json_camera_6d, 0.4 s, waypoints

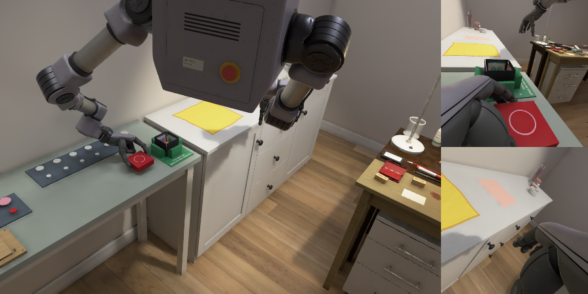R 195 -135 1589, -10 83 55, 36 -49 80, 96, tips 15 -12 123, 26 105 124, 5 106 125, -16 106 122, -40 102 103. L -326 48 1383, 47 88 8, -63 39 -68, 76, tips 15 -3 125, 25 -94 126, 5 -94 125, -12 -42 56, -28 -39 51. Base. Camera 872, 10 -83 -55
{"right": {"position": [0.195, -0.135, 1.589], "rotation": [-0.928, -0.277, 0.250, 0.360, -0.488, 0.795], "gripper": 0.096, "thumb": [0.015, -0.012, 0.123], "index": [0.026, 0.105, 0.124], "middle": [0.005, 0.106, 0.125], "ring": [-0.016, 0.106, 0.122], "little": [-0.040, 0.102, 0.103]}, "left": {"position": [-0.326, 0.048, 1.383], "rotation": [0.626, -0.266, -0.733, -0.626, 0.390, -0.676], "gripper": 0.076, "thumb": [0.015, -0.003, 0.125], "index": [0.025, -0.094, 0.126], "middle": [0.005, -0.094, 0.125], "ring": [-0.012, -0.042, 0.056], "little": [-0.028, -0.039, 0.051]}, "base": [0.000, 0.000, 0.000]}

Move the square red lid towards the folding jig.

{"right": {"position": [0.195, -0.135, 1.589], "rotation": [-0.928, -0.277, 0.250, 0.360, -0.488, 0.795], "gripper": 0.096, "thumb": [0.015, -0.012, 0.123], "index": [0.026, 0.105, 0.124], "middle": [0.005, 0.106, 0.125], "ring": [-0.016, 0.106, 0.122], "little": [-0.040, 0.102, 0.103]}, "left": {"position": [-0.326, 0.054, 1.386], "rotation": [0.626, -0.267, -0.733, -0.625, 0.390, -0.676], "gripper": 0.061, "thumb": [0.016, -0.015, 0.125], "index": [0.024, -0.086, 0.126], "middle": [0.005, -0.089, 0.125], "ring": [-0.011, -0.041, 0.057], "little": [-0.027, -0.039, 0.051]}, "base": [0.000, 0.000, 0.000]}
